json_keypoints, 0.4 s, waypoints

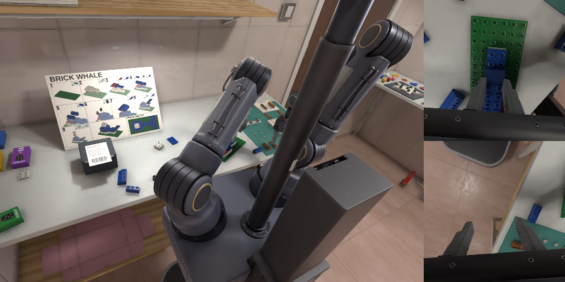R 229 -330 922, 0 0 -100, 90 43 0, 66. L 407 -190 863, 1 -1 -100, -90 -43 0, 25. Base. Camera -280 375 1551, 64 -44 -63, -47 -87 13
{"right": {"points": [228.8, -330.1, 1041.6, 190.2, -348.6, 921.6, 267.4, -311.5, 921.6]}, "left": {"points": [406.6, -189.4, 983.2, 387.4, -200.0, 863.1, 427.5, -180.7, 863.2]}, "base": [0.0, 0.0, 0.000]}

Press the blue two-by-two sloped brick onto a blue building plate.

{"right": {"points": [229.2, -329.9, 1041.8, 190.7, -348.1, 921.7, 268.2, -311.9, 921.8]}, "left": {"points": [407.6, -189.4, 985.5, 382.3, -202.8, 865.5, 433.4, -178.6, 865.4]}, "base": [0.1, -0.3, 0.000]}
